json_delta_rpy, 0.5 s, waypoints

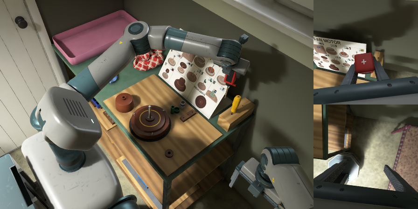R 447 -337 245, 0 0 -100, 0 -100 0, 128. L 793 55 311, 55 18 -81, 32 -95 1, 42. Base. Camera 28 -390 1075, 40 51 -76, 79 -62 0

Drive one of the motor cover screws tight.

{"right": {"position": {"x": 0.2, "y": -0.2, "z": -0.1}, "rotation": {"roll": -0.1, "pitch": -0.1, "yaw": 0.0}}, "left": {"position": {"x": -164.3, "y": 126.1, "z": -46.2}, "rotation": {"roll": 0.1, "pitch": 0.5, "yaw": 27.5}, "grip": 0.25}}
